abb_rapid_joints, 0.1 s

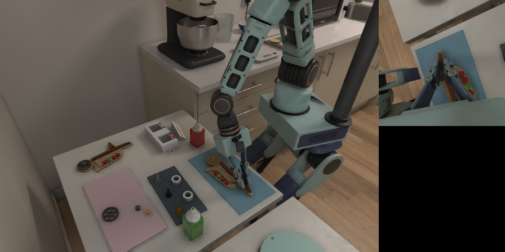R joints -31 27 -12 130 45 39 59, 308 212 38, -21 31 -93, 96 22 -15, 11. Torso joints 282. Base. Camera 631 734 703, -21 -77 -60, -96 27 -1
MoveAbsJ [-30.8,26.6,-11.6,130.4,45.3,38.8,59.0], vmax, fine, tool0;
g_MoveTo 11.1;
Set_torso [281.5];
Set_base [0.0,0.0,0.0];

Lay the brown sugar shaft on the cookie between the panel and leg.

MoveAbsJ [-30.8,26.9,-11.4,130.4,45.6,38.4,58.6], vmax, fine, tool0;
g_MoveTo 8.2;
Set_base [-0.2,0.0,0.0];
